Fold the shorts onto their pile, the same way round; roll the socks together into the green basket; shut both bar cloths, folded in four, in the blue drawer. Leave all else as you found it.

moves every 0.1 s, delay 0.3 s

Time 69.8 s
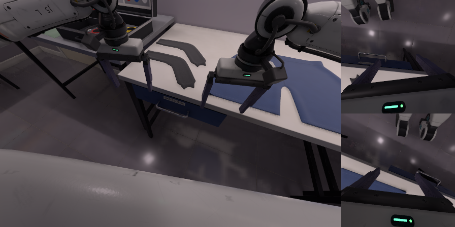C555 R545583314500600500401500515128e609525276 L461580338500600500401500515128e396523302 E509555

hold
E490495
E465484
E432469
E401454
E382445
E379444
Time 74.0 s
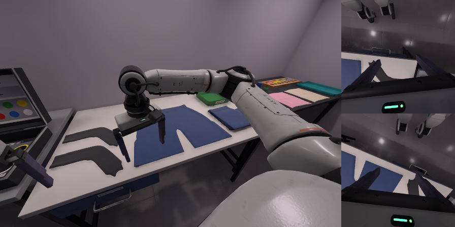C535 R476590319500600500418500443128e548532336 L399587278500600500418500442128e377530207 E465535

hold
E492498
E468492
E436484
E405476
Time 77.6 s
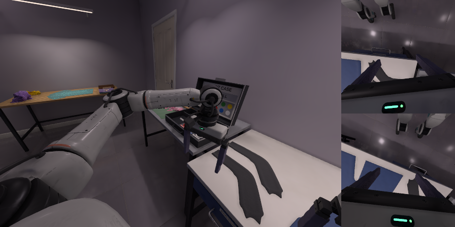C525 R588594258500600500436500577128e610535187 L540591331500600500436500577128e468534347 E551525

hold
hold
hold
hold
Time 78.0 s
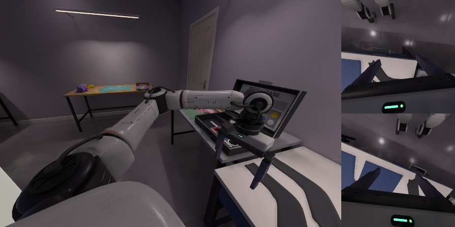C525 R591594243500600500450500586128e602535169 L557591323500600500450500586128e488534351 E560525

hold
E498500
E487500
E466500
E440500
E412500
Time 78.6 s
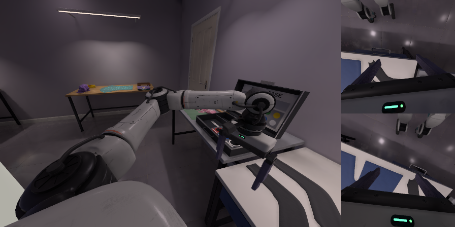C525 R591594243500600500450500586128e602535169 L556591323500600500450500586128e487534350 E560525

E387500
E366500
E349500
E337500
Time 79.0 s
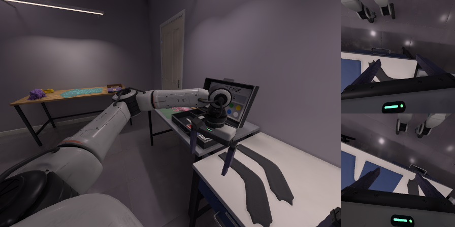C525 R581594273500600500423500564128e616535207 L521591337500600500423500564128e447534339 E540525

E330500
E330500
E335500
E346500
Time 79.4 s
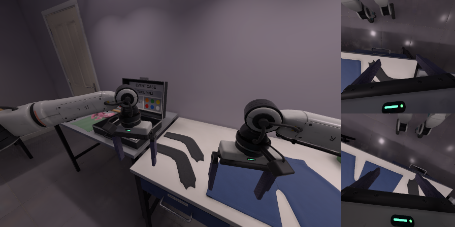C525 R541594311500600500401500510128e607535276 L456591330500600500401500510128e393534291 E506525

E361500
E382500
E407500
E435500
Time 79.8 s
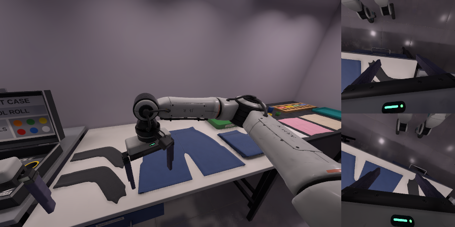C525 R469594316500600500423500437128e540535339 L396591269500600500423500436128e379534196 E461525

E463500
hold
hold
hold
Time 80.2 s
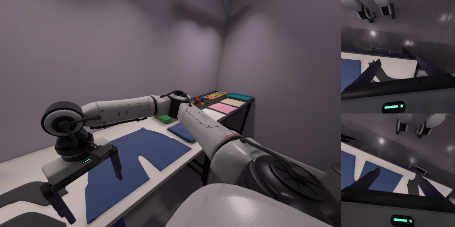C525 R441594301500600500448500414128e501535346 L388591232500600500448500414128e397534158 E441525

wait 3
E502501
E516503
E542508
E574513
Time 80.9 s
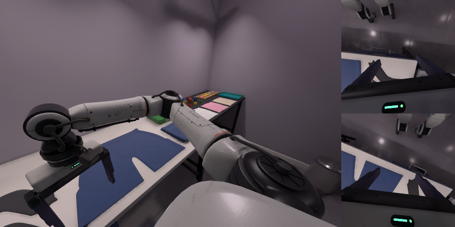C525 R440594300500600500450500413128e498535346 L388591230500600500450500413128e398534156 E440525

E604519
E629524
E646527
E655528
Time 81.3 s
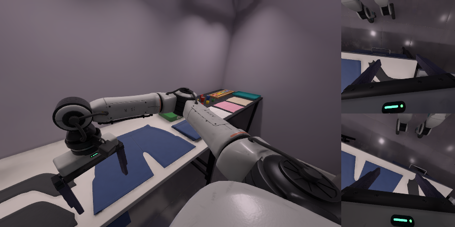C526 R451593308500600500438500422128e516535345 L389590247500600500438500422128e389533172 E449527

E654528
E643526
E623523
E595517
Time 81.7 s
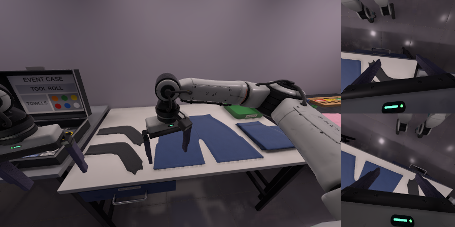C534 R513591321500600500402500479128e586532308 L426588313500600500402500479128e379530256 E488534

E561511
hold
hold
hold
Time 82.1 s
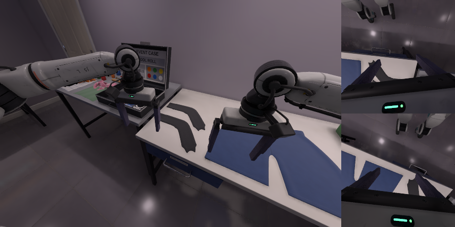C539 R554589305500600500404500527128e614530259 L474586338500600500404500527128e405528309 E516539

hold
hold
hold
hold
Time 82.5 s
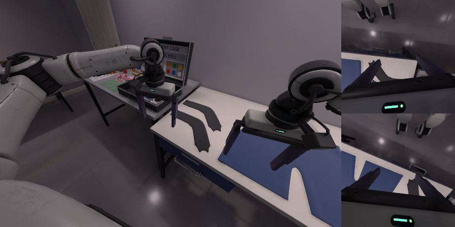C540 R562588299500600500407500537128e616530247 L486585340500600500407500537128e414528319 E522540

B500500498
B500500493
B500500486
B500500479
L501500500 B500500472
B500500465
